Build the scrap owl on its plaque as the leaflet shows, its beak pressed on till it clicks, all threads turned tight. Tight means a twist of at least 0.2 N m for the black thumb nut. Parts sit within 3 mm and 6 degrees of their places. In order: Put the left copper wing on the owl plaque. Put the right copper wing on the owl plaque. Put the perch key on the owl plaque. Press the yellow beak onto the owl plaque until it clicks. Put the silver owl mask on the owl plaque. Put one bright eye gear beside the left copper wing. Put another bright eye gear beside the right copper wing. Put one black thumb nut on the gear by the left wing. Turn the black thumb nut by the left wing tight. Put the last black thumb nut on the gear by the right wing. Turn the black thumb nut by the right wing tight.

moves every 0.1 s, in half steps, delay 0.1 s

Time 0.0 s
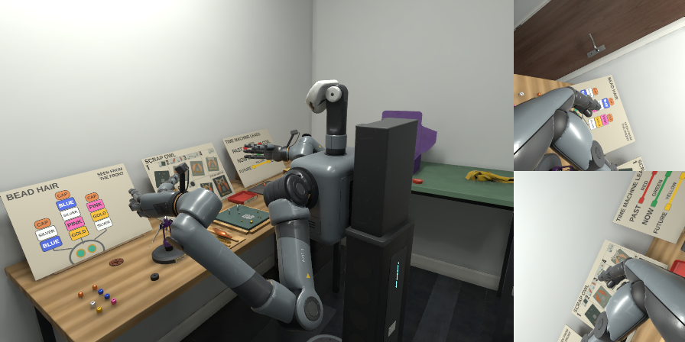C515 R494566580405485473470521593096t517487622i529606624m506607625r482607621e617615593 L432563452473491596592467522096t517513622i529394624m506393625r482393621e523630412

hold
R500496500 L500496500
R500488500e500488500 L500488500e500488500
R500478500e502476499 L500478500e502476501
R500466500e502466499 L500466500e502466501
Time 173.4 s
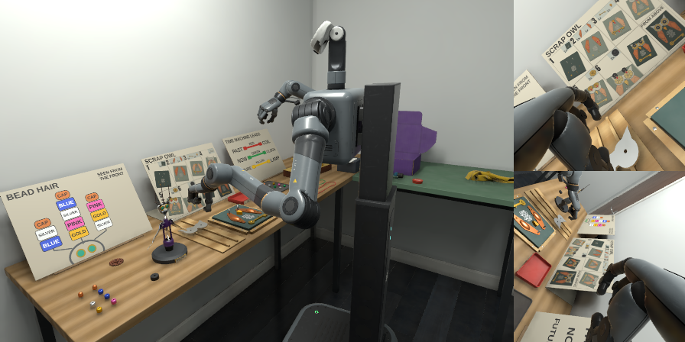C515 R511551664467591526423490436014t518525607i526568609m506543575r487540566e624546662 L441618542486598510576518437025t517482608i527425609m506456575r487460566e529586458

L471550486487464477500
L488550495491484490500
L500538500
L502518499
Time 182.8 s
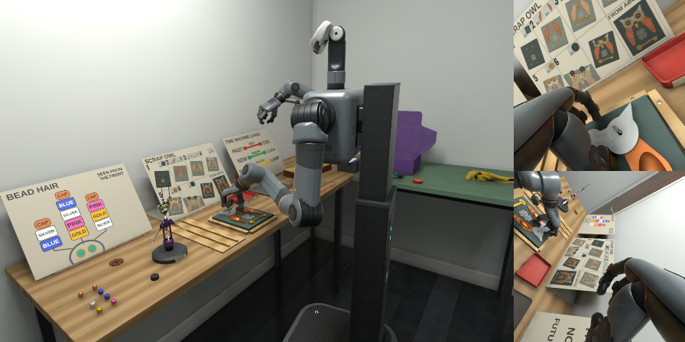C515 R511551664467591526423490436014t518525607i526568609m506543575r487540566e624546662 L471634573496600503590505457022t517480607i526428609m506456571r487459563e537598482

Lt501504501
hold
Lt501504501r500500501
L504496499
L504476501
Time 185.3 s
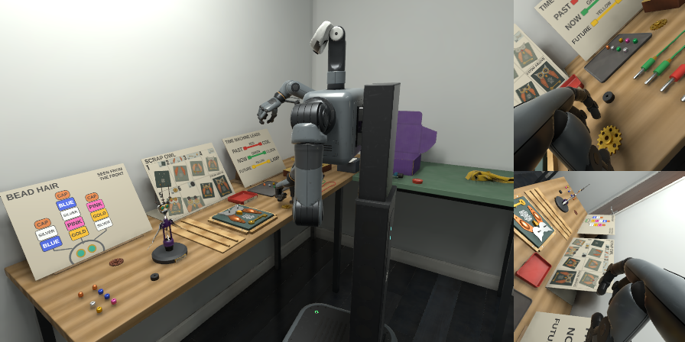C515 R511551664467591526423490436014t518525607i526568609m506543575r487540566e624546662 L532635594499600502566502425029t517484608i527422609m506457575r487460567e540599486

L498508501
L498510499498500501500
L499510498
L500510500
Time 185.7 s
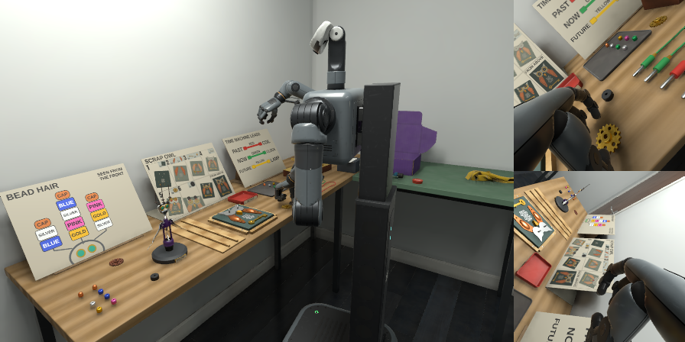C515 R511551664467591526423490436014t518525607i526568609m506543575r487540566e624546662 L532637594499600501566501425029t517484608i527422609m506457575r487460567e539599486

L500510500
L498512501
L498512501
L500510500
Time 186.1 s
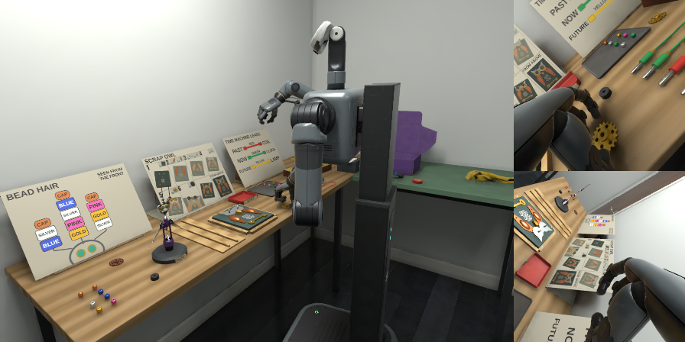C515 R511551664467591526423490436014t518525607i526568609m506543575r487540566e624546662 L532640594499600501566501425029t517484608i527422609m506457575r487460567e539599486

L500506500e491498498
L500506500
L500506500
L500506500
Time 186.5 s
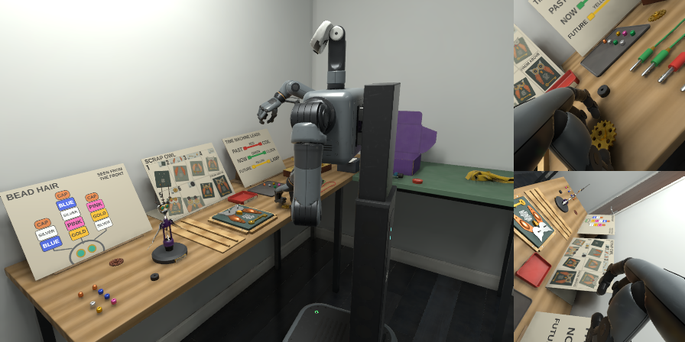C515 R511551664467591526423490436014t518525607i526568609m506543575r487540566e624546662 L531641594499600501566502425029t517484608i527422609m506457575r487460567e538599486

L500504500
L500504500
L500506500
L500500500
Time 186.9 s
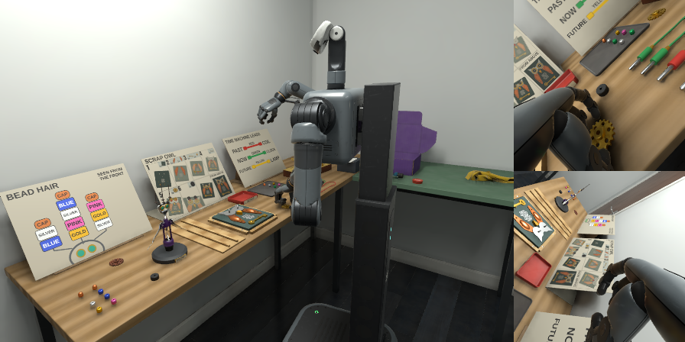C515 R511551664467591526423490436014t518525607i526568609m506543575r487540566e624546662 L532642594499600501566502425029t517484608i527422609m506457575r487460567e538599486

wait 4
Lt501501500
hold
hold
Lt500499500i500501500
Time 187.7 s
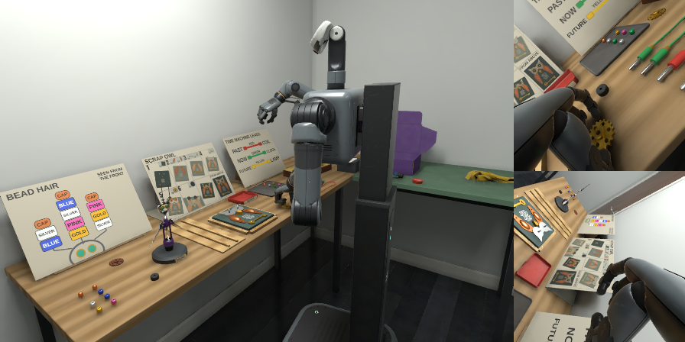C515 R511551664467591526423490436014t518525607i526568609m506543575r487540566e624546662 L532642594499600501566501425029t518485608i527422609m506457575r487460567e538599486

Lt500493500i500507500
Lt500488500i499512500
Lt500498499i500502499
Lt500497499i500502499m500500498r500500498
L499502498i500502498m500500497r500500497
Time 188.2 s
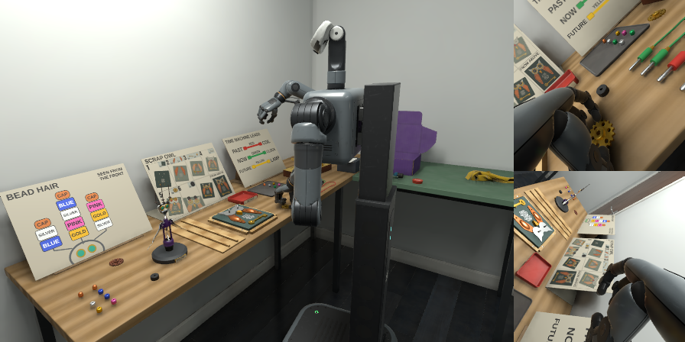C515 R511551664467591526423490436014t518525607i526568609m506543575r487540566e624546662 L532642594499600501566502425023t517481608i526427609m506457575r487460567e538599486

Lt501496499i500504499
Lt501495499i500505499m500500497r500500497
Li500506498m500500497r500500497
Lt500494499m500500497
Lt501493499i500507498m500500497r500499498
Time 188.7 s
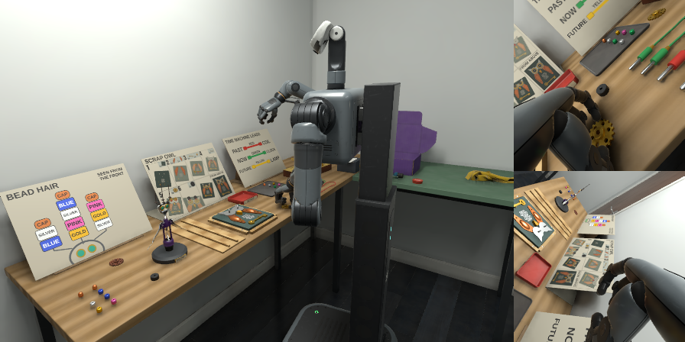C515 R511551664467591526423490436014t518525607i526568609m506543575r487540566e624546662 L532642594499600501566502425023t517481608i526426609m506456571r487460563e538599486

hold
L500484500t501492498i499508497m500500498r500499498
L499460498
L485436498500496500500t501490498i499510497m500499498r500499498
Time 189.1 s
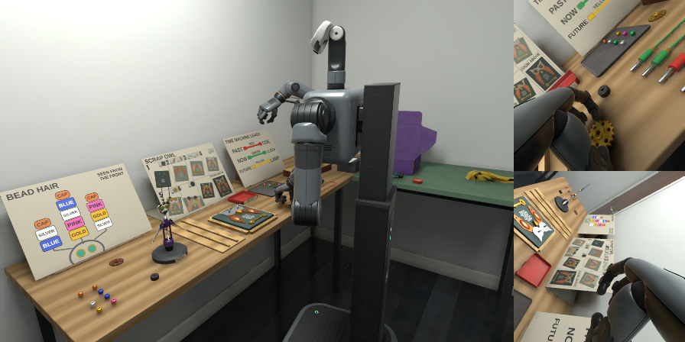C515 R511551664467591526423490436014t518525607i526568609m506543575r487540566e624546662 L531639594499600501566502425022t517480608i526427609m506456567r487459560e539599486

L463422496500490500500
L434434495500486500500t502489497i499511496m500499498r500499498
L403458492500484500500e472500511
L384478489500484500500e462498507
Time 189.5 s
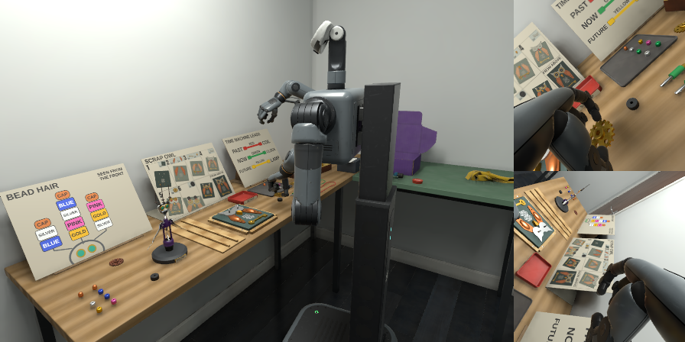C515 R511551664467590526423490436014t518525607i526568609m506543575r487540566e624546662 L521625593499600501572502430023t516480608i526427609m506455565r487457558e538599488

L379492488500484500500m500500498r500500499e464496507
L380498484501482502500e465496502
L382500477501482502500
L390504460500484500500
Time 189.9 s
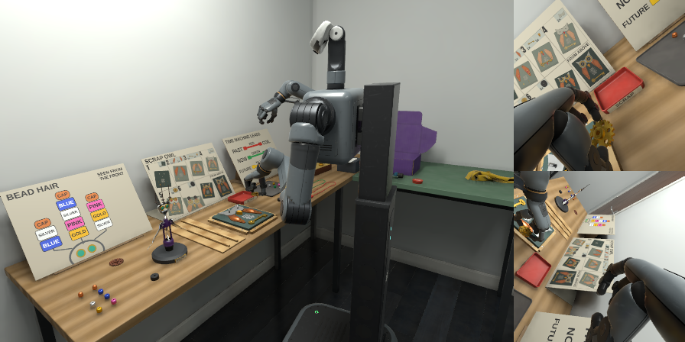C515 R511551664467591526423490436014t518525607i526568609m506543575r487540566e624546662 L494624590499600501580502440023t516480608i526427609m506455563r486457557e530598489

L400506438501484502500
L421508426501484502500
L441510424501486502500
L461510432
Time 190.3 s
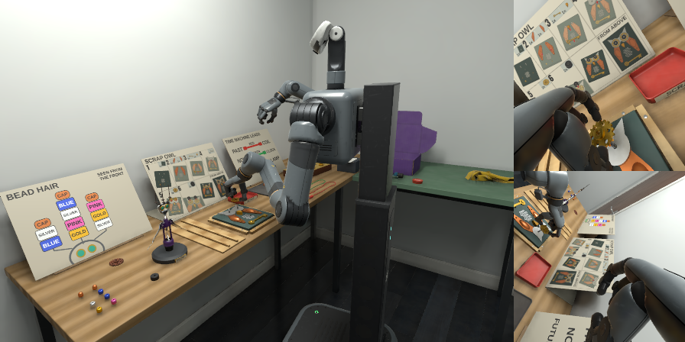C515 R511551664467591526423490436014t518525607i526568609m506543575r487540566e624546662 L474625577499600501587502450023t516480608i526427609m506455563r486457557e527597483

L474506447500496500500e502486458
L484504469
L493502490
L498500499498500501500
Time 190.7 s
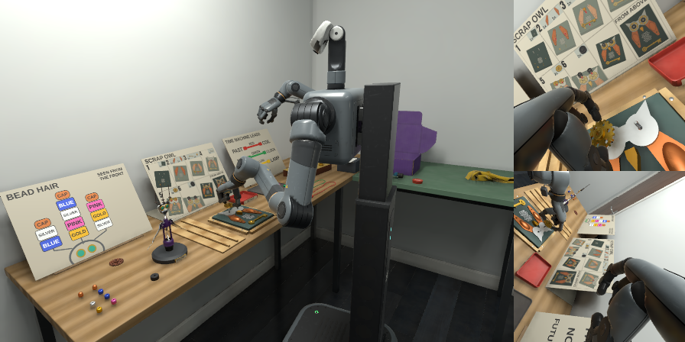C515 R511551664467591526424490436014t518525607i526568609m506543575r487540566e624546662 L468627567499600502588502453023t516480608i526427609m506455563r486457557e528594474

hold
hold
L502502501502498501500
L501508502504496501500
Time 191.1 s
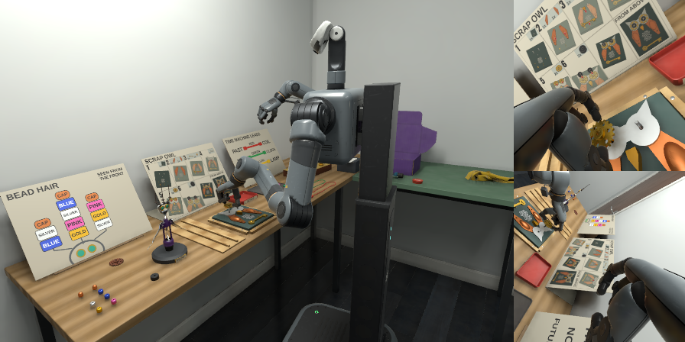C515 R511551664467591526423490436014t518525607i526568609m506543575r487540566e624546662 L468627567498600501588502453023t516480608i526427609m506455563r486457557e527594475

L500510500504496499500
L500510500t504489497
hold
hold
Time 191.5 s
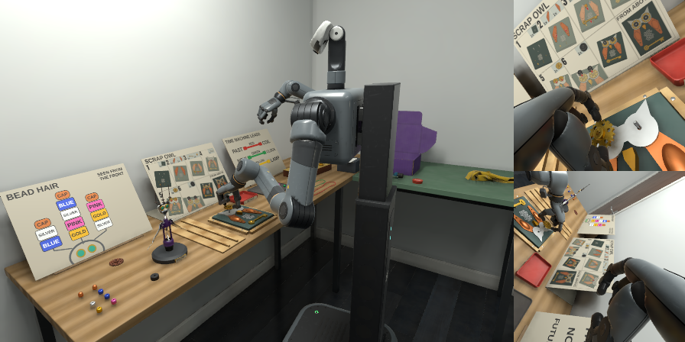C515 R511551664467591526423490436014t518525607i526568609m506543575r487540566e624546662 L468629567499600503589503455023t517480608i526427609m506455563r486457557e529594474

hold
L499500498
L499500498498504501500
L499502496498506501500
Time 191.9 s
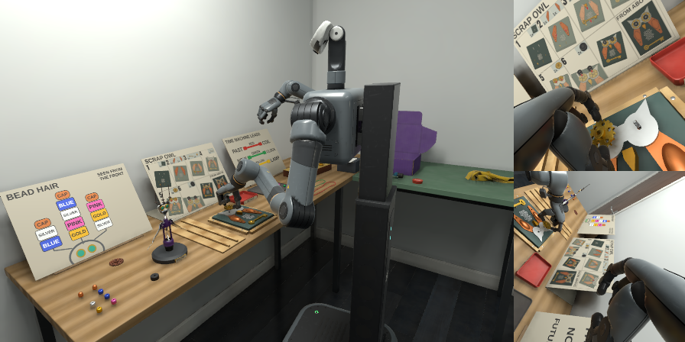C515 R511551664467591526423490436014t518525607i526568609m506543575r487540566e624546662 L468629567499600503589503454023t518481608i526427609m506455563r486457557e529594474

L499502498
L500504500
L500508500
L500508500
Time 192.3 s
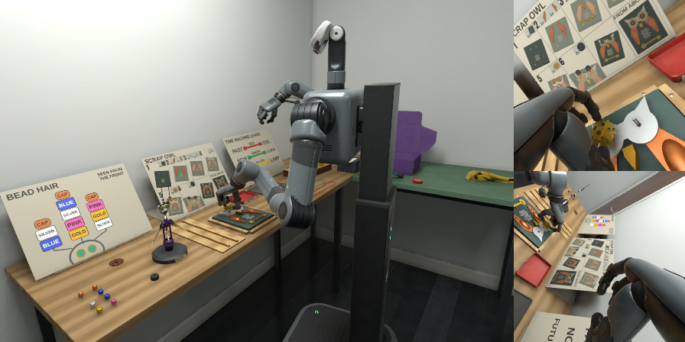C515 R511551664467591526423490436014t518525607i526568609m506543575r487540566e624546662 L468630567499600502588502452023t518481608i526427609m506455563r486457557e529594474

L500508500
L500510500
L500510500
L500508500
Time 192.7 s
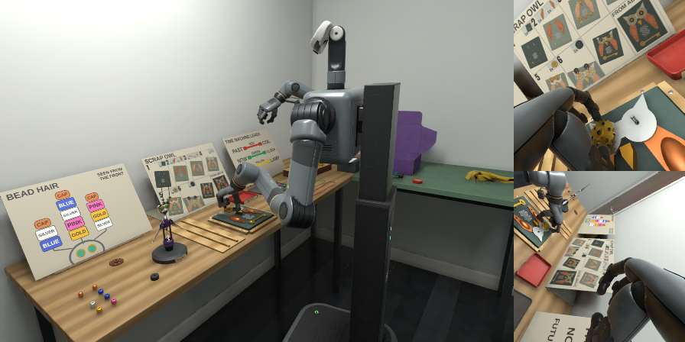C515 R511551664467591526423490436014t518525607i526568609m506543575r487540566e624546662 L468632567499600502588502452023t518481608i526427609m506455563r486457557e529594474

L500508500
L500508500
L500508500
L500508500
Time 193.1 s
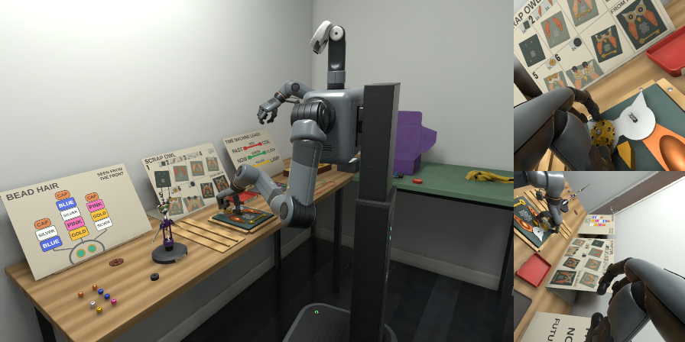C515 R511551664467591526423490436014t518525607i526568609m506543575r487540566e624546662 L468634567498600502588502452023t518481608i526427609m506455563r486457557e529594474

hold
hold
L500502500t500493498i499507497
Lt500498500i500502500
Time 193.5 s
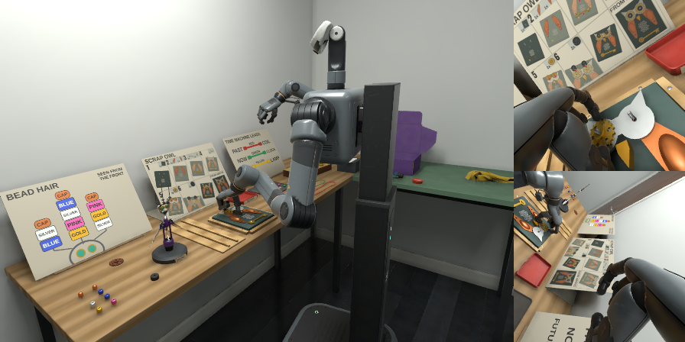C515 R511551664467591526423490436014t518525607i526568609m506543575r487540566e624546662 L468635567498600502588502452023t518481608i526427609m506455563r486457557e530594474

Lt500501500i500499500
Lt500502500i500498500
Lt500503500i500497500
Lt500503500i500497500
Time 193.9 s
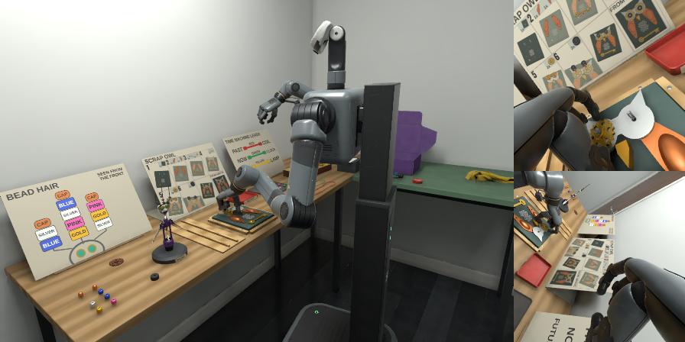C515 R511551664467591526423490436014t518525607i526568609m506543575r487540566e624546662 L468635567499600502588502452025t518482608i526425609m506455563r486457557e530594474

Lm500501504r500501503
Lr500501504
Lr500501503
Lm500500502r500501502
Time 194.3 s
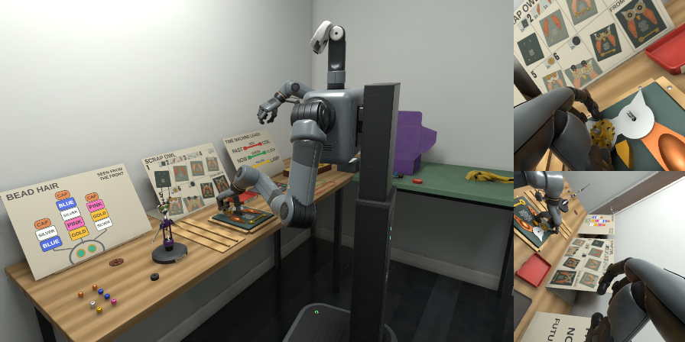C515 R511551664467591526423490436014t518525607i526568609m506543575r487540566e624546662 L468635567499600502588502452028t518484608i527423609m506456567r487458560e530594474

Lm500500504r500501503
Lm500500505r500501504
hold
R502506501498502501500t500496500i501504500 L502494499
R514522506496508499500t500490502i501510501 L502478499m500500502r500500502
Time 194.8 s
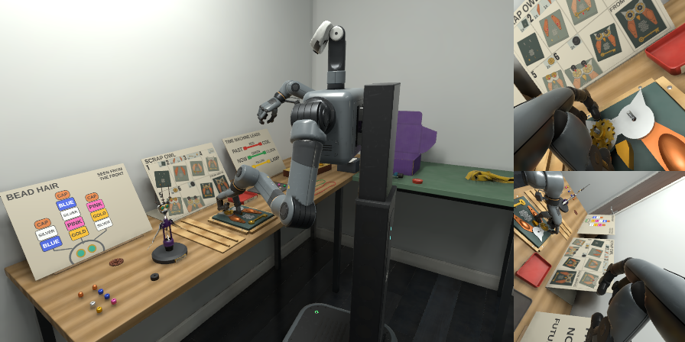C515 R511551664467591526423490436014t518525607i526568609m506543575r487540566e624546662 L468635567498600502588502452028t518484608i527423609m506456572r487460564e530594474

R526542511491514498500t500491501i501509500 L500460500503502503500m500500502r500500502
R538562516487522498500t500494500 L502438506512508513500t499501500m500500502r500500502
R546578520484528496500 L505430515521514521500
R553588524482532495500 L505432536527516527500m500500501
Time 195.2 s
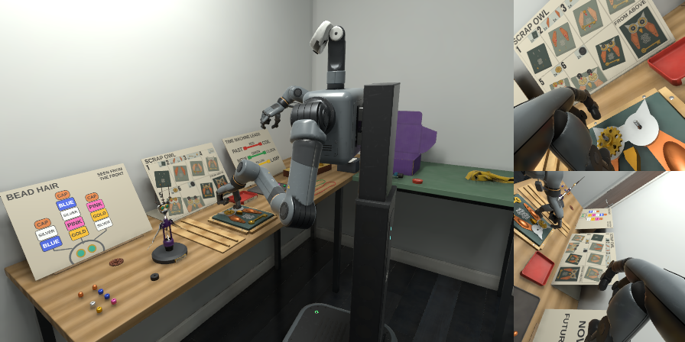C515 R516560666470593523417487446028t517516608i527577609m506543575r487540566e630552657 L468626568494600507586508450028t518484608i527423609m506456574r487460566e530593472

R555594523481534493500 L504442555528516531500e508500498
R556596525481534493500 L503462564526516530500
R556598525483536493500 L503480564522514523500
R556596525485536492500 L501490552512506513500
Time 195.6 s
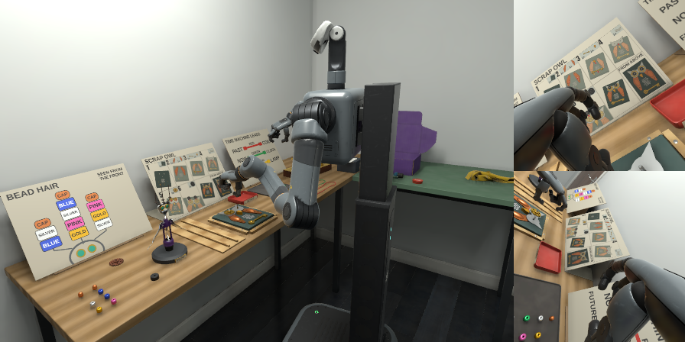C515 R528580671479596516406484470029t517515608i527577609m506543575r487540566e641560644 L468614579475593527575536444029t517485608i527423609m506456575r487460566e532593471

R555594523485534492500 L500494535
R555596523486536489500 L501498518
R553600522486536489500
R545604518488536489500
